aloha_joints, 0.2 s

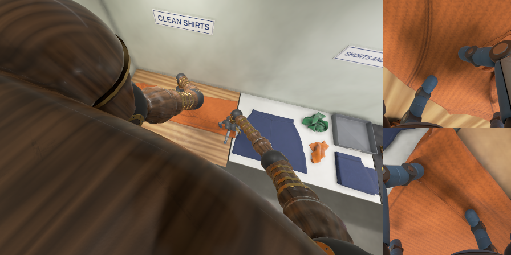R joints 8 34 -83 50 37 -63 -59, 590 9 825, 2 -4 -100, -37 93 -4, 100, tips 0 -60 179, 146 0 158, 0 60 179, -146 0 158. L joints -7 40 93 52 -48 -60 38, 581 524 840, 0 0 -100, 12 -99 0, 55, tips 0 37 179, 144 0 159, 0 -38 179, -146 0 158. Torso joints 721. Base. Head 38 70. Camera 81 35 1937, 26 20 -94, 61 -79 0
[-0.121, 0.703, 1.629, 0.908, -0.837, -1.048, 0.670, 0.28, 0.000, 0.037, 0.179, 0.144, 0.000, 0.159, 0.000, -0.038, 0.179, -0.146, 0.000, 0.158, 0.148, 0.602, -1.444, 0.877, 0.642, -1.094, -1.029, 0.51, 0.000, -0.060, 0.179, 0.146, 0.000, 0.158, 0.000, 0.060, 0.179, -0.146, 0.000, 0.158, 0.721, 0.000, 0.000, 0.000, 0.655, 1.227]

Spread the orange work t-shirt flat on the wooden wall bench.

[-0.121, 0.703, 1.629, 0.907, -0.837, -1.047, 0.670, 0.28, 0.000, 0.038, 0.179, 0.146, 0.000, 0.157, 0.000, -0.038, 0.179, -0.146, 0.000, 0.158, 0.154, 0.602, -1.444, 0.877, 0.642, -1.094, -1.034, 0.56, 0.000, -0.064, 0.179, 0.146, 0.000, 0.157, 0.000, 0.064, 0.179, -0.146, 0.000, 0.157, 0.721, 0.000, 0.000, 0.000, 0.655, 1.227]
